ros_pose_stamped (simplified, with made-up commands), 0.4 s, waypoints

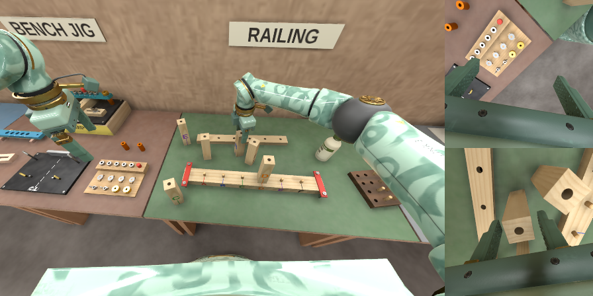R 563 -90 949, -1 0 -100, -97 -24 1, 53. L 406 352 1105, -1 0 -100, -92 -40 1, 110. Base. Head -1 52. Camera 126 -2 1417, 62 -1 -78, -2 -100 0
right_pose: {position: {x: 0.5632, y: -0.0901, z: 0.9486}, orientation: {x: 0.788, y: -0.615, z: -0.002, w: 0.002}}
right_gripper: {position: 0.0533}
left_pose: {position: {x: 0.4062, y: 0.3521, z: 1.1051}, orientation: {x: 0.836, y: -0.549, z: -0.006, w: 0.003}}
left_gripper: {position: 0.1100}
base: {forward: 0.0000, left: 0.0000, turn_left: 0.000}
head: {pan: -0.023, tilt: 0.899}

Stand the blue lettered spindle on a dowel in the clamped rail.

right_pose: {position: {x: 0.5621, y: -0.0900, z: 0.9036}, orientation: {x: 0.786, y: -0.618, z: 0.002, w: -0.001}}
left_pose: {position: {x: 0.4060, y: 0.3521, z: 1.1052}, orientation: {x: 0.836, y: -0.549, z: -0.006, w: 0.003}}
